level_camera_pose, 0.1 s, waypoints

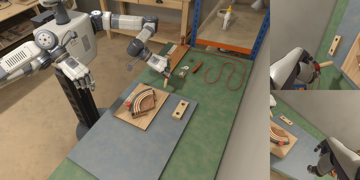R -253 516 565, 0 100 0, 84 0 -54, 31, tips 15 15 124, 15 79 126, 7 44 74, -10 40 66, -21 39 60. L 102 668 766, 51 84 18, -60 20 77, 10, tips 15 -30 124, 15 -66 125, 6 -45 63, -10 -42 56, -22 -42 51. Base. Camera 831, -7 70 71, 99 10 0
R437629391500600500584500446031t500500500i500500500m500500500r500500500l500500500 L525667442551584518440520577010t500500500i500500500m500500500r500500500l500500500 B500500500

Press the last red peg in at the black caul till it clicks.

R437629391500600499584500446031t500499500i500501500r500500499 L510667443565572524452514587000t502477491i504523491
